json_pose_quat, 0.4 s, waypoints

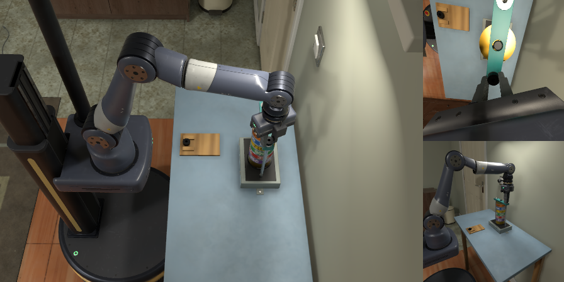R 550 -80 267, 1 0 -100, 91 42 1, 24. Base. Camera 390 -737 1284, 0 54 -84, 100 2 1
{"arm": {"position": [0.550, -0.080, 0.267], "rotation": [0.002, 0.537, 0.844, 0.002], "gripper": 0.024}, "base": [0.000, 0.000, 0.000]}

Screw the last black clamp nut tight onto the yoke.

{"arm": {"rotation": [0.001, 0.539, 0.843, 0.002], "gripper": 0.036}}
